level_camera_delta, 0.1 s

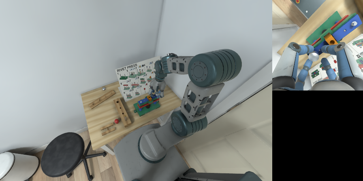R 148 625 459, 0 100 1, -50 0 87, 37, tips 0 -28 158, 28 0 157, 0 28 158, -36 0 160. Base. Head -28 52. Camera 794, 0 79 62, 100 0 0

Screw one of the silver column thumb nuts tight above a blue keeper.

R513501488499496500498t500502499i500500500m500500500r511500497 B500500500 E501500
